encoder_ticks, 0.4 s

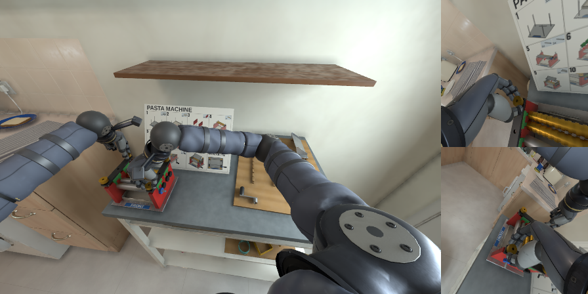R joints 72 31 -65 112 63 -77 28, 504 -15 143, 0 0 -100, 69 72 0, 18, tips 15 29 124, 24 61 125, 6 63 125, -9 40 59, -21 40 54. L joints 86 11 -79 62 55 -72 49, 711 25 143, 0 1 -100, -100 7 0, 17, tips 16 -30 124, 24 -64 125, 6 -61 125, -10 -40 59, -21 -40 53. Torso joints 681. Base. Head -33 39. Camera 122 -47 544, 65 -43 -63, -55 -84 0
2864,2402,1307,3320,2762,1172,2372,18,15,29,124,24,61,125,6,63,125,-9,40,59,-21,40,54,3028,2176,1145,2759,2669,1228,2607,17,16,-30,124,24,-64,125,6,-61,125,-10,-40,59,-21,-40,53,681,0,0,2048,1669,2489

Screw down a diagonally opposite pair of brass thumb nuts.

2878,2317,1266,3359,2560,934,2829,3,16,31,124,24,60,125,6,61,125,-9,40,58,-21,41,54,3005,2210,1205,2687,2926,1345,2049,3,16,-31,124,24,-63,125,6,-60,125,-10,-40,59,-21,-39,53,683,0,0,2048,1670,2490
